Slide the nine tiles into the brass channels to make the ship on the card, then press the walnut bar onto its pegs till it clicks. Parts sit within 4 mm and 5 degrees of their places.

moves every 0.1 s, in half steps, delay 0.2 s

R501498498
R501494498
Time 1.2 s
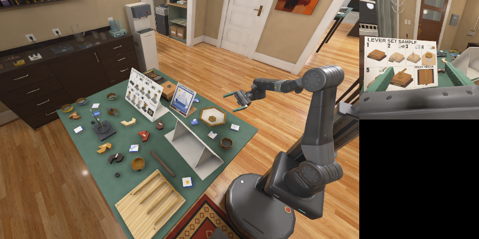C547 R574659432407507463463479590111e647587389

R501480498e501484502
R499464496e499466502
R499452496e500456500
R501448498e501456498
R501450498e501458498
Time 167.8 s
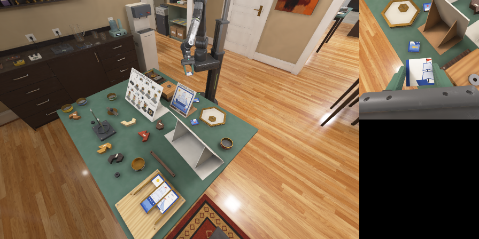C547 R512677559516580442404500474057e532553640

B524430504
B523432503
B523433503
B523435503
B522437504
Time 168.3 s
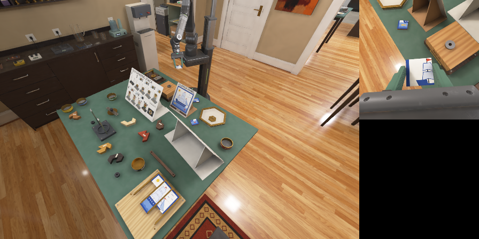C547 R486677592517580442404500472057e507553670

B521439503
B520442503
B519445503
B518448503
B517452502
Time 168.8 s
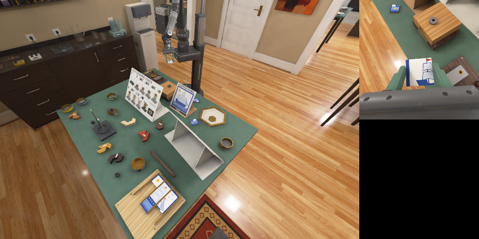C547 R468677614517580442404500471057e485553696

B515456502
B514460502
B512465502
B511469502
B509474501
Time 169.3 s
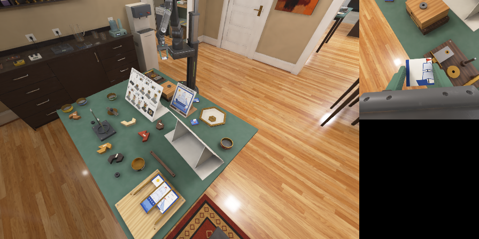C547 R452677633518580442405500470057e469553714

B507479501
B506484501
B504488501
B502493500
B501497501
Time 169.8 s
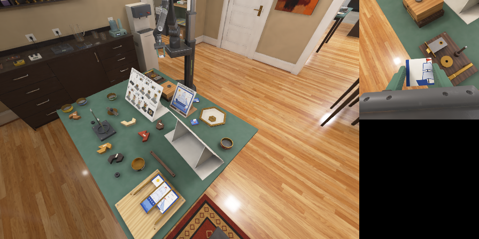C547 R445677641518580442405500470057e462553722

B504497504
B508493509
B513487514
B517482519
B522478524
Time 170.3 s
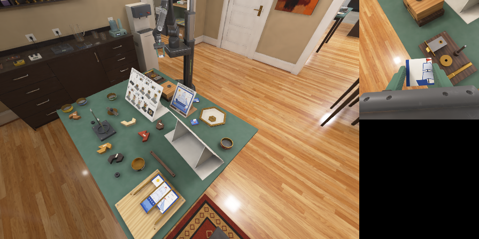C547 R444677642519580443405500468057e459553724

B526474529
B530470533
B533467537
B537463541
B540460545
